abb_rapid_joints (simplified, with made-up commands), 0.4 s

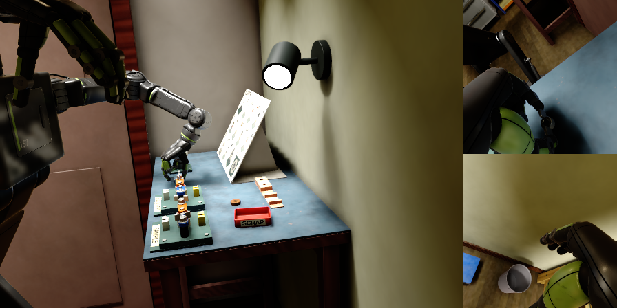R joints 130 74 -87 82 -90 96 -172, 442 -486 417, -1 0 -100, 100 0 -1, 96, tips 15 -12 123, 21 106 124, 4 106 125, -13 107 122, -28 104 102. L joints 90 63 -114 90 111 -96 -146, 346 389 29, 1 0 -100, 98 19 1, 21, tips 15 -21 124, 15 -72 125, 6 -43 67, -10 -41 60, -21 -40 54. Torso joints 442. Base. Camera 663 -946 459, -8 96 -26, 99 7 -8
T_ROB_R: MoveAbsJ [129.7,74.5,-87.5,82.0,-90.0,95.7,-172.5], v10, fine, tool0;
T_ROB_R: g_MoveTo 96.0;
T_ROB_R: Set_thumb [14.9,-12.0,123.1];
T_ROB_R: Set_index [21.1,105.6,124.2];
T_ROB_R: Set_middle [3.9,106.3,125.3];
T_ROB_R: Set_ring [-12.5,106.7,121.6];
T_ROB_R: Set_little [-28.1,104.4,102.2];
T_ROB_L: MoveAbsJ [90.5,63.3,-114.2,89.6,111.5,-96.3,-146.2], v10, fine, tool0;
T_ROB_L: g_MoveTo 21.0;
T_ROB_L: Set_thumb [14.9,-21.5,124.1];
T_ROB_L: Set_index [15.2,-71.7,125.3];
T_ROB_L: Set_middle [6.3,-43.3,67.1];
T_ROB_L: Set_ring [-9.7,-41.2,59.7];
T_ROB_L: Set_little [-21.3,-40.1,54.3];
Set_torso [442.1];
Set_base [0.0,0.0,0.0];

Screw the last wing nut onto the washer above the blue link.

T_ROB_R: MoveAbsJ [129.6,74.6,-87.5,82.1,-90.0,95.6,-172.5], v10, fine, tool0;
T_ROB_L: MoveAbsJ [96.7,65.8,-110.9,92.8,114.2,-104.6,-142.6], v200, fine, tool0;
T_ROB_L: g_MoveTo 6.6;
T_ROB_L: Set_thumb [15.1,-27.5,123.2];
T_ROB_L: Set_index [15.8,-65.8,124.2];
T_ROB_L: Set_middle [6.3,-43.3,67.0];
T_ROB_L: Set_ring [-9.8,-40.9,60.0];
T_ROB_L: Set_little [-21.0,-40.2,54.4];
Set_torso [443.0];
Set_base [-0.1,0.0,0.0];
